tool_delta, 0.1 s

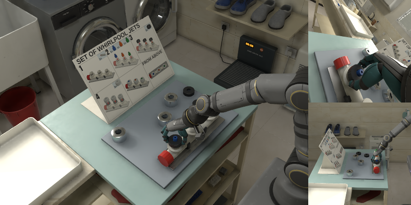R 19 908 723, 0 100 -1, -96 0 29, 44, tips 12 11 104, 19 68 105, 3 69 105. Base. Camera 1849, -4 70 71, 100 6 0

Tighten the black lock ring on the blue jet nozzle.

R500501500500500526485t501513498i499490499m500493499 B500500500
